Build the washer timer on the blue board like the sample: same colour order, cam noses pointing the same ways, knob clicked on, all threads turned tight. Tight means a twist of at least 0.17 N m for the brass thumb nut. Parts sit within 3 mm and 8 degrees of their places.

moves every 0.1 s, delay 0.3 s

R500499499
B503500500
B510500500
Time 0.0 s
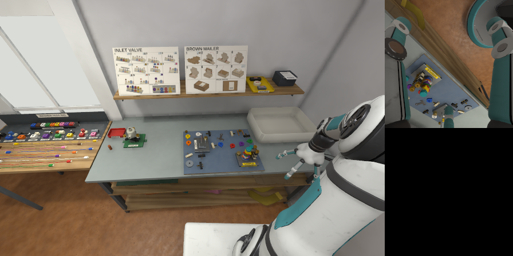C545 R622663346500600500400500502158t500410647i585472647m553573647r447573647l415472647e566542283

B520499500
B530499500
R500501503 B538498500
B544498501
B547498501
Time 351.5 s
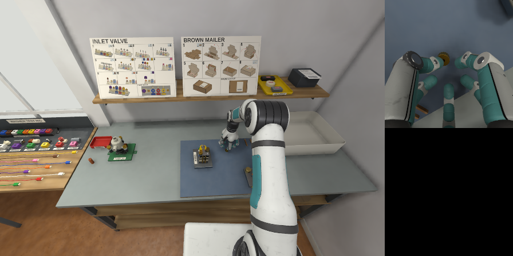C545 R556704411500600500495500600036t500474646i526492646m516521646r485520646l474492646e550576333

R501499492499464500500t500498501m501502501r498503501
R500499494499475500500i504499502l496499502
R500499496500487500500
hold
hold
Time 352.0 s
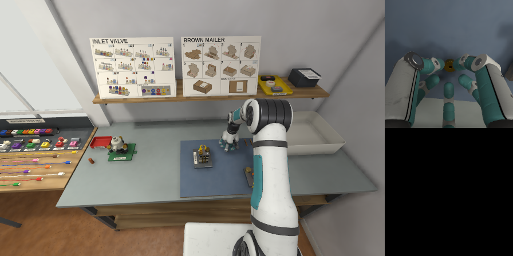C545 R556704407500600500425500566034t500475646i523492646m514520646r486520646l476492646e550574331

hold
R500507500
R500514500500501501500
R500515500
R500512500
R500506499
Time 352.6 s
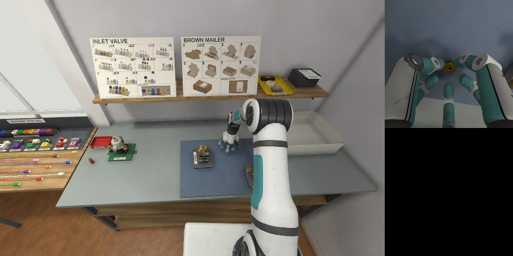C545 R556705407500600500420500561036t500474646i525492647m515521646r485521646l475492647e550574331

hold
R501499499
hold
Rt500501500i498501500m499499500r501499500l502501500
Rt500505500i495502500m498496500r503496500l505502500
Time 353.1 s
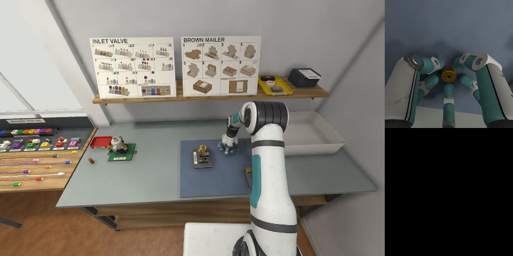C545 R556711407500600500421500561036t500474646i525492647m515521646r485521646l475492647e550577333

hold
Rt500505500i495502500m497496500r503496500l505501500
Rt500505500i495502500m497496500r503496500l505501500
Rt500505500i495501500m497496500r503496500l505501500
Rt500505500i494501500m497496500r503496500l505502500
Rt500499500i499500500m497496500r500499500l505502500
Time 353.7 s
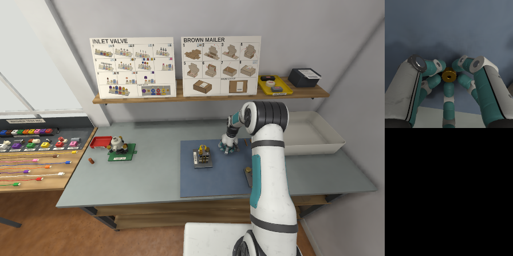C545 R556711407500600500421500561027t500479646i520494647m513518647r488517647l480494647e550577333

Rt500499500i499500499m497496500l501500500
Rt500505497i492503496m497496497r504494496l506502496
Rt500510495i486504492m493491493r508489493l512504492
Rt500513494i482506490m491487490r511486491l517506490
R501498499
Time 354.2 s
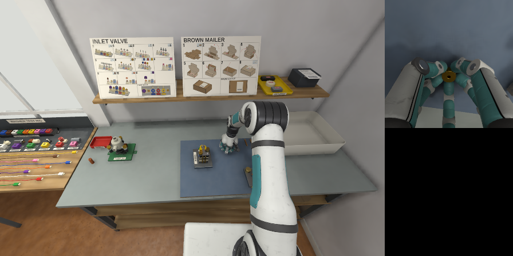C545 R556711407500600500421500561020t500481647i517494648m510514648r489515647l484494648e550577333

R501493499
R501487499500499500500l516504491
R500479499500496500500
R499473498500491500500
R498465498500481500500
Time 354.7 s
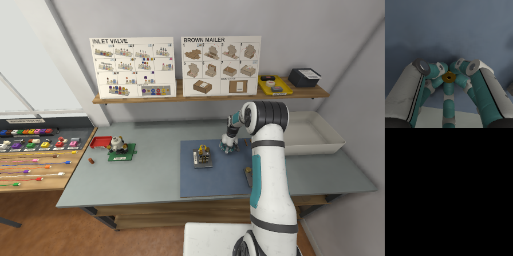C545 R556710407500600500421500561017t500484646i515495647m509513646r490514647l485495647e550577333

R497460496500471500500
R494459494500464500500
R491462492500460500500i484507491m491488492r510486491
R486466489500458500500
R482471487500457500500
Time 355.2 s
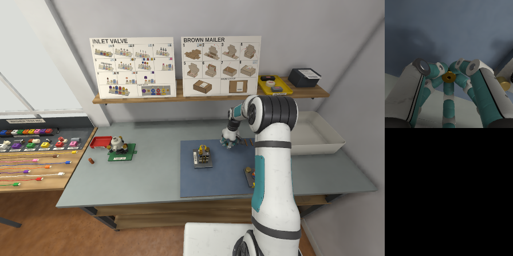C545 R554692406500600500405500531017t500484646i515494647m509513646r490514647l485495647e549565324

R479477484500457500500
R476483482500457500500
R473489480500457500500
R472494479499457500500
R471498478499458500500
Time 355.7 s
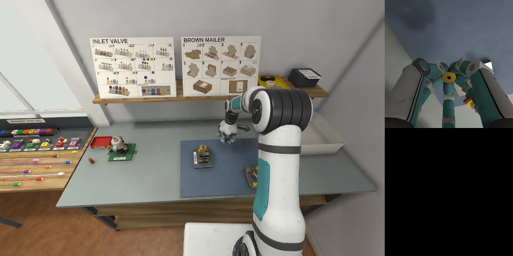C545 R545677399500600500411500454017t500484646i515495647m509513646r490513647l485495647e544555314

R470499477500459501500i484507490r511487490l515504491
R470501476500462501500
R471503477500467500500
R477506482500476500500
R485507488500485501500
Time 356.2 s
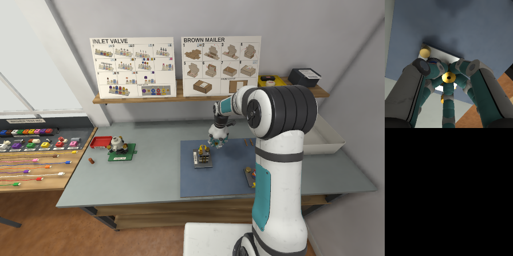C545 R531675389500600500463500407017t500484646i515495647m509513646r490514647l485495647e539551308

R493505494500493501500
hold
hold
hold
R501503499
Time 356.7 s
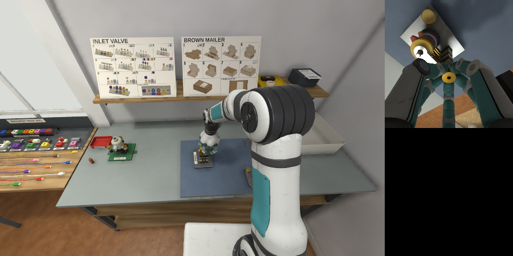C545 R520678382500600500502500400017t500484646i515495647m509513646r490514647l485495647e536550305

R501507499
R501508499
R501506500
R501504499
Ri484508490m492488492r512487490l515505492
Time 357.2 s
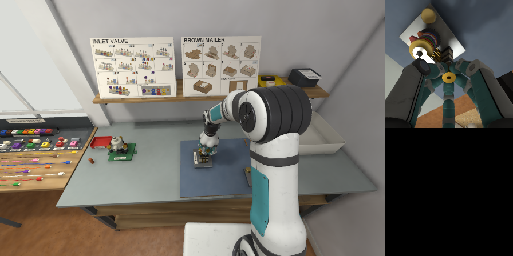C545 R520681382500600500501500400017t500484646i515495647m509513646r490514647l485495647e535551307

hold
hold
R501499499500522500500
R502499499500544500500
R502499499500552500500
R501499499500552500500
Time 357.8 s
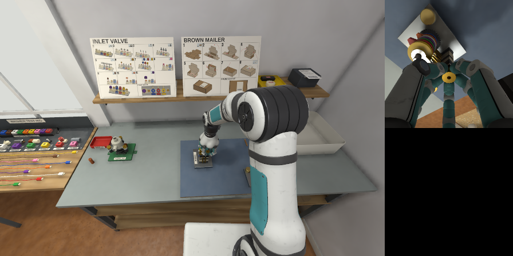C545 R520682382500600500501500400017t500484646i516495647m509513646r490514647l485495647e535551307

R501499499500552500500
R501499499500552500500
R501499499500552500500i484509489m492489492r506483490l515503491
R501499499500552500500
R501499499500552500500
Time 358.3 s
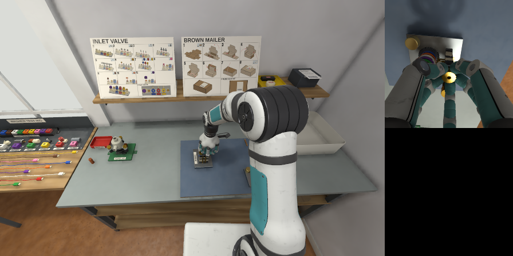C545 R520682382500600500423500436017t500484646i515495647m510513646r493516646l484496647e535551307

R501499499500553500500
R501499500500553500500
R501499500500554500500t500511494m494488493r506483490l515505492
R501499500500554500500m493490494
R502499500500554500500
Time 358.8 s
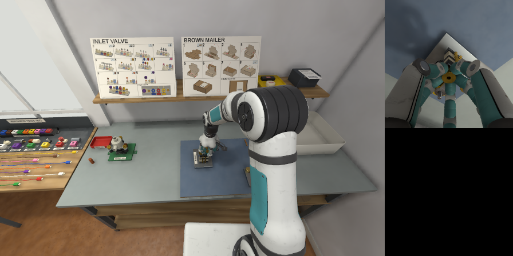C545 R520682382500600500404500528017t500484646i515496647m509514646r492515646l484495647e535551307

R502499500500554500500r505482491
R502499499500555500500
R502499499501554500500
R502499499501554500500
R502499499500554500500
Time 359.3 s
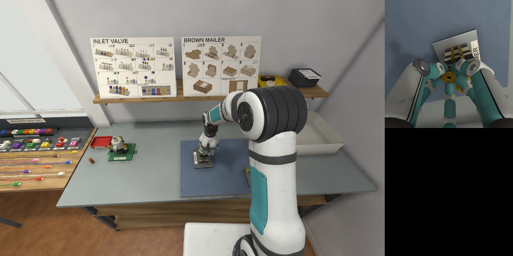C545 R520682382500600499472501596017t500484646i515496647m509514646r492515646l485495647e535551308

R502500499500555500500i485509490m494488493r504481489l515506491
R502499499500554500500
R502499499500554500500
R502499499500554500500
R502499498500554500500m495489494r505482490l514507492
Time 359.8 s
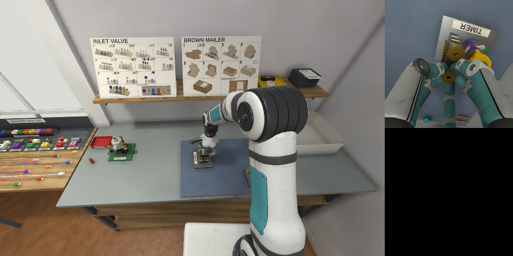C545 R520682382500600500566500575017t500484646i515496646m508514646r491514647l484495647e535551307

R502499498500554500500
R502499498500554500500
R502499498500554500500
R502499498500554500500
R501499498500554500500t500512493i485508491m496489494r504481490l514508491
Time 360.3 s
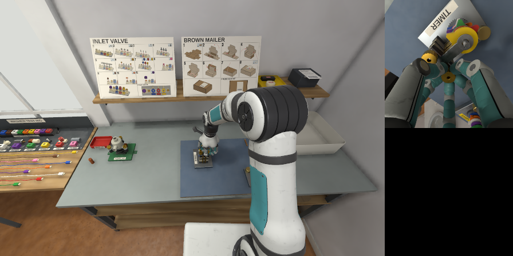C545 R520682382500600500599500485017t500484646i515496646m508514646r491514646l484495647e535551307

R501499498500546499500
R501499498500526499500
Rl515504491
Ri485510490l516501492
hold
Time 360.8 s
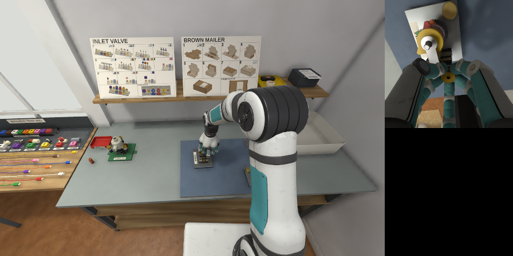C545 R520682382500600500544500410017t500484646i515496647m509513646r491514646l484497647e535551307

Rt500507496i491506494m497494496r504489494l510500495
R501499499t500501499i498501499m499499499r500498499l502500499
R501497499t500499500i501500500m500501500r500501500l499500500
R501495499m501501500r499500500
R501493499500493500500i501500500r499500500l499500500
R501494499500473500500t500499500m501501500r499500500l499500500
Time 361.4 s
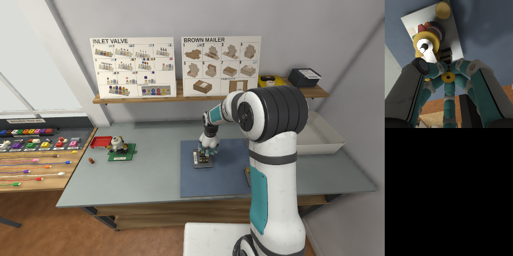C545 R520682382500600500538500407018t500482647i516495647m509514646r491515647l483498647e535551307

R501495499500456500500t500496499i504499499m502503500r497503499l496499499
R501497499500449501500t500496499l496499499
R501498499500448501500m502502500r498502500l497498500
R501499499500448500500t500499500l499497500
R501499499501448500500m501501500
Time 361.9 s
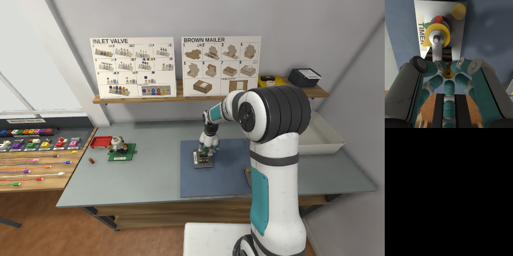C545 R520680382500600500575499433024t500479646i518494647m511516646r489517646l480497647e535550306

R501499499500448500500l501498500
R501499499500449500500
R501500499500449501500
R501499499500448501500l500499500
R501499499500448500500
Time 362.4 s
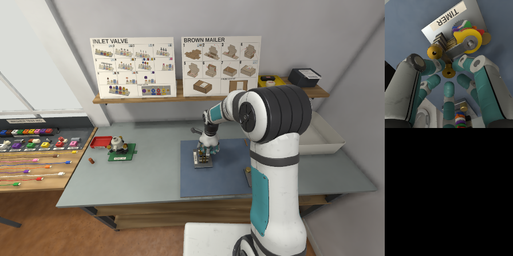C545 R520680382500600500597500524028t500478646i521493646m513518646r487518647l478494647e535550306

R501499499500448500500
R501499499500449500500
R501499499500449500500
R501499499500448500500
R501499499500448500500
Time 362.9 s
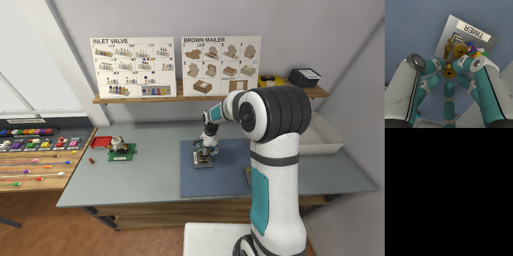C545 R520680382500600500527500596028t500478646i521493646m513518646r487518647l479493647e535550306

R501499499500448500500
R501499499500448500500
R501499499500449500500
R501499499500449500500
R501499499500448500500
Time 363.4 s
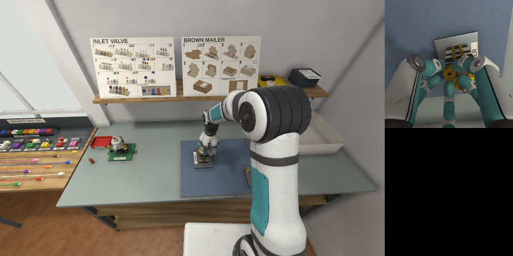C545 R520680382500600500436500577028t500478646i521493646m513518646r487518647l479493647e535550306

R501499499500448500500
R501499499500448500500
R501499499500449501500
R501499499500449501500
R501499499500448500500
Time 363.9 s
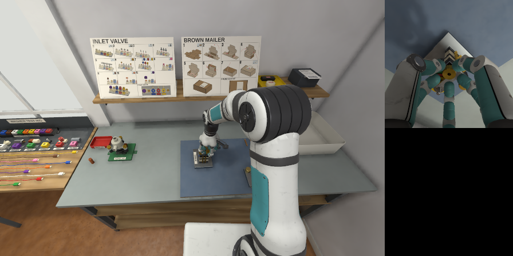C545 R520680382500600500400500492028t500478646i521493646m513518646r487518647l479493647e535550306

R501499499500448500500
R501499499500448500500
R501499499501449500500
R501499499501449500500
R501499499500460500500
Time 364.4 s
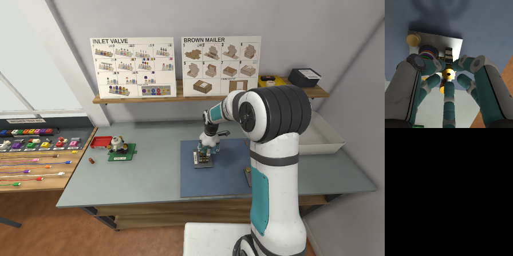C545 R520680382500600500450500413028t500478646i521493646m513518646r487518647l479493647e535550306

R501499499500480500500
hold
hold
R501502498t500501500i499500500m499499500r501498500l502501500
R501504498t500504500i496501500m497496500r503496500l505502500
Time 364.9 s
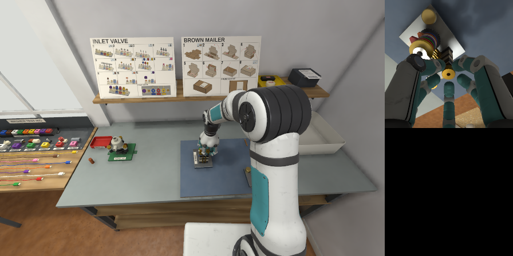C545 R520680382500600500504500400028t500478646i521493646m513518646r487518647l479493647e535550306

R501504499r503495500l505502500
R501502499t500504501i495501500m497496500r503495500l506502500
R501501499t500504501i495501500m497496500r503495500l501500500
R501500499t500505500i495502500m500499500r500499499l501500499
Rt500503498i497501498m498497498r503496497l506502497
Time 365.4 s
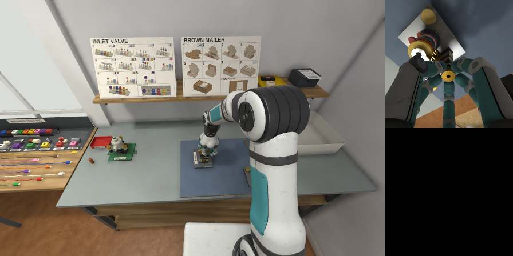C545 R520682382500600500503500400021t500481646i518494647m511515647r490515647l482494647e535551307

R501500499500503500500t500506496i492503495m494492494r507491494l513504494
R501500499500521500500t500509494i488504491m491488491r510486491l517505491
R501499499500541500500t500507496i490503494m492491494r507489493l513504493
R501499499500550501500t500507496i489503494r507489493
R501499499500551500500t500508496i488504494m490490493r508488493l514505493
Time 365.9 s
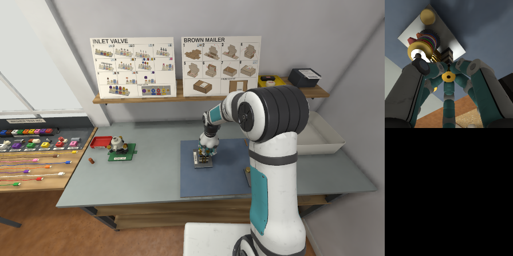C545 R520682382500600500498500400017t500483646i516495646m510513647r491514647l484495647e535551307

R501499499500552500500t500509495i487504493m489489492r509487492l515506492
R501499499500552500500t500510495i486504492m489488491r509486491l516506491
R502499499500552500500
R501499499500551500500
R501499499500551500500m488489491
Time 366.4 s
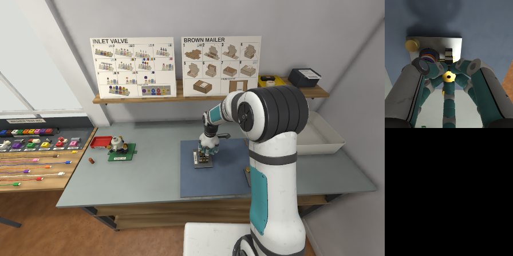C545 R520682382500600500419500442017t500484646i516495646m510513646r491513647l484495647e535551307

R501499499500552500500
R501499499500552500500
R501499499500552500500
R501499499500552500500
R501499499500552500500t500508496i487504493m489491493r508487492l514506492
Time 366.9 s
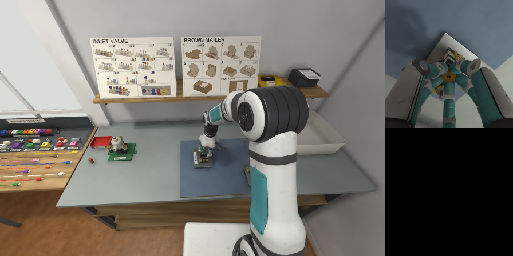C545 R520682382500600500406500533017t500484646i515495646m510513646r491513647l484495647e535551307

R501499499500552500500t500510495i486505492m488489491r509486491l515506491
R502499499500552500500
R502499499500551500500
R501499499500551500500
R501499499500552500500
